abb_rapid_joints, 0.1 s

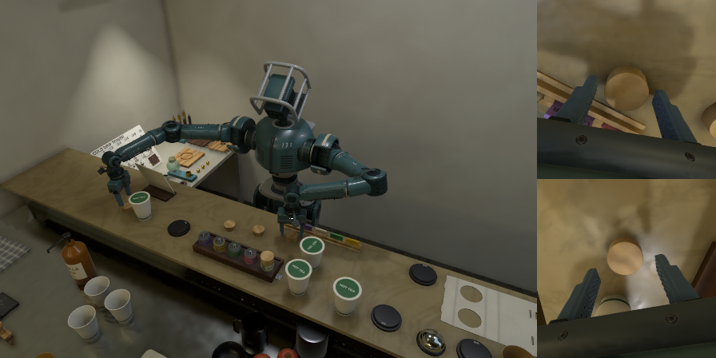R joints 107 57 -117 47 -75 88 -122, 514 -563 63, -1 0 -100, -94 -33 1, 66. L joints 109 53 -112 126 -84 78 -90, 358 194 27, -1 0 -100, 34 -94 0, 66. Torso joints 504. Base. Camera 1340 615 1063, -72 -38 -58, -46 89 -2
T_ROB_R: MoveAbsJ [106.5,57.0,-117.0,46.8,-74.5,87.5,-122.1], vmax, fine, tool0;
T_ROB_R: g_MoveTo 66.4;
T_ROB_L: MoveAbsJ [108.6,52.8,-112.1,126.0,-84.2,78.0,-89.7], vmax, fine, tool0;
T_ROB_L: g_MoveTo 66.1;
Set_torso [503.6];
Set_base [0.0,0.0,0.0];

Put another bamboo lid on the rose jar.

T_ROB_L: MoveAbsJ [107.5,52.6,-112.6,126.0,-85.7,77.1,-89.3], vmax, fine, tool0;
Set_base [0.2,0.1,0.0];
